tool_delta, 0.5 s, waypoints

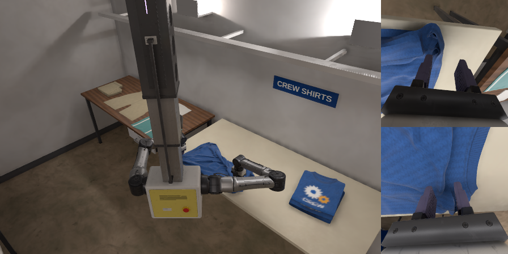R 251 1472 1487, -3 100 2, 71 4 -71, 36. L -187 1463 1823, -15 97 18, -64 -24 73, 44. Base. Camera 1529, -4 55 83, 100 7 0

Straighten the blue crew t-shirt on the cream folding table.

R514483444500500499504 L500500500 B500500500
